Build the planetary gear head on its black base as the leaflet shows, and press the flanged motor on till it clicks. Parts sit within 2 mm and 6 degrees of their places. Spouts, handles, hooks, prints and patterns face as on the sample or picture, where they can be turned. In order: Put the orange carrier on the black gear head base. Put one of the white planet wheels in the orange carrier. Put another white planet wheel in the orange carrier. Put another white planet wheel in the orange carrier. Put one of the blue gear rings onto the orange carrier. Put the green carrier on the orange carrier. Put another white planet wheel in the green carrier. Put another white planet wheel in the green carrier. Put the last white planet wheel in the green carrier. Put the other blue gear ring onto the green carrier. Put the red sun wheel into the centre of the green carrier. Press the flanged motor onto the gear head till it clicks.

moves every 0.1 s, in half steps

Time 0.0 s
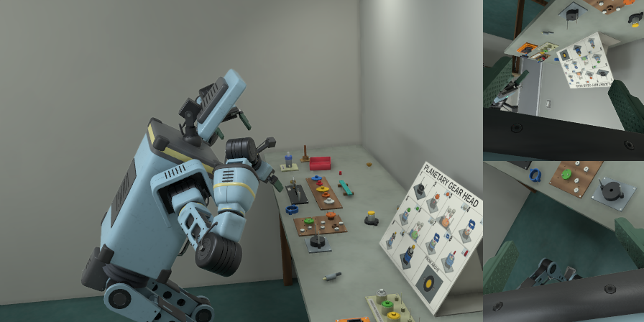C516 R510639663531568566571530436110e474657576 L486623764545561435587488549110e450643854

hold
hold
R504498499502502502500
R508498497504504503500
R515496494503506505500e508506503
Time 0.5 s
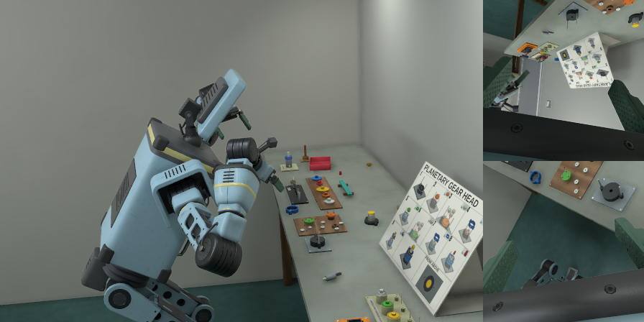C516 R511639662532567567569532435110e474657576 L486623764545561435587488549110e450643854

R521494493505508507500e511504506
R527492492509510509500e509506505
R532492490510512512500e513508508
R538492487510514514500e517510508
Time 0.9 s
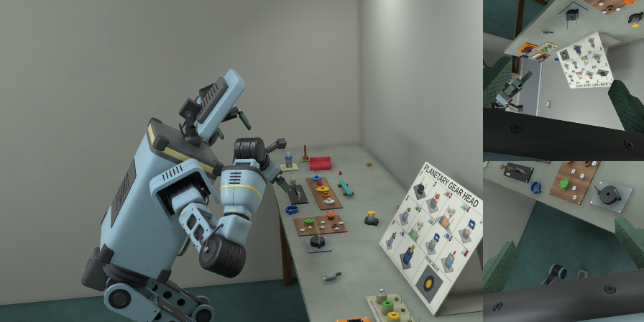C516 R517637660532566568561541432110e476659577 L486623764545561435587488549110e450643854

R544494486512514516500e522510513
R548496487511516520500e523510511
R554496487511518522500e528508514
R558498488511520522500e528508514
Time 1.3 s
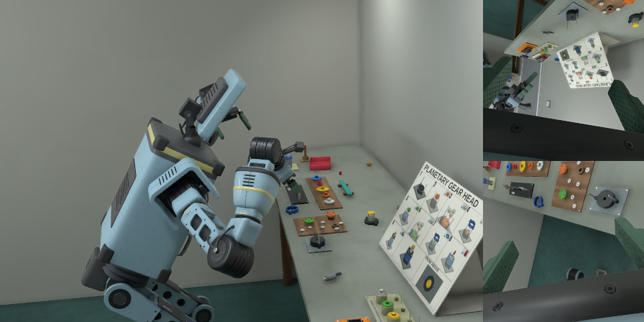C516 R528636657530564570545555430110e481661579 L486623764545561435587488549110e450643854

R562504489511520524500e530506516
R564506491511520526500e534504519
R565510495509520525500e539502524
R566514501505518525500e539500524
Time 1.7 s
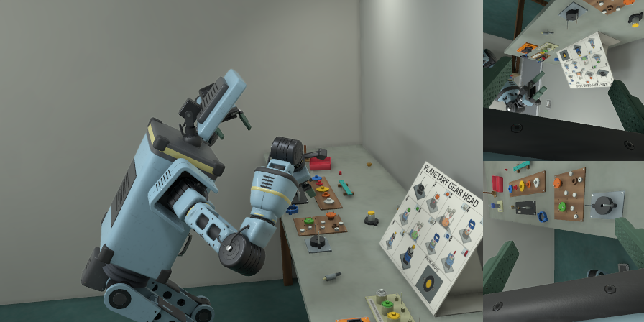C516 R542638655528565570523567429110e489662583 L486623764545561435587488549110e450643854

R565518513503512521500e541498526
R561520529500500512500e548500533
R556524550497488504500e555500542
R548522573497476494500e558498549
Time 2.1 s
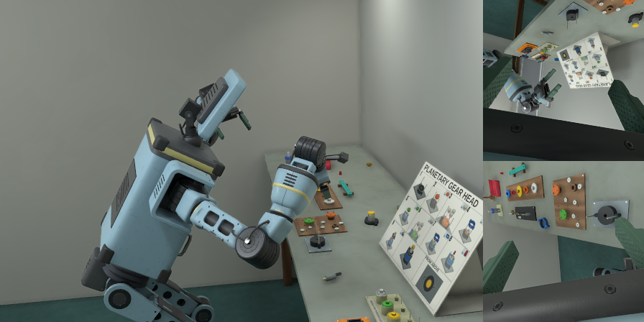C516 R555643663521567571520568429110e499662591 L486623764545561435587488549110e450643854

R540522590494466485500e559494555
R530522601491460479500e558488559
R523518606491458475500e556484562
R517518607489456474500e553480566
